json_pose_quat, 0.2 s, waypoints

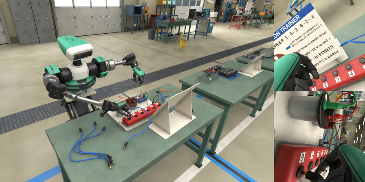R 577 155 119, 57 55 -61, -71 70 -3, 4, tips 17 33 124, 16 59 126, 6 44 65, -10 42 57, -22 41 52. L 465 327 291, 0 -1 -100, -99 -14 0, 10, tips 18 -29 107, 17 -65 108, 6 -43 74, -10 -41 66, -21 -39 60. Base. Camera 1424 -497 917, -67 57 -48, 63 77 4
{"right": {"position": [0.577, 0.155, 0.119], "rotation": [0.411, -0.353, 0.826, 0.157], "gripper": 0.004, "thumb": [0.017, 0.033, 0.124], "index": [0.016, 0.059, 0.126], "middle": [0.006, 0.044, 0.065], "ring": [-0.010, 0.042, 0.057], "little": [-0.022, 0.041, 0.052]}, "left": {"position": [0.465, 0.327, 0.291], "rotation": [0.002, 0.757, -0.654, 0.005], "gripper": 0.010, "thumb": [0.018, -0.029, 0.107], "index": [0.017, -0.065, 0.108], "middle": [0.006, -0.043, 0.074], "ring": [-0.010, -0.041, 0.066], "little": [-0.021, -0.039, 0.060]}, "base": [0.000, 0.000, 0.000]}

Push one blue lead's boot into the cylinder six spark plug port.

{"right": {"position": [0.576, 0.155, 0.116], "rotation": [0.410, -0.354, 0.826, 0.157], "gripper": 0.000, "thumb": [0.017, 0.042, 0.122], "index": [0.018, 0.049, 0.123], "little": [-0.022, 0.041, 0.053]}, "left": {"gripper": 0.011, "middle": [0.006, -0.044, 0.074]}}
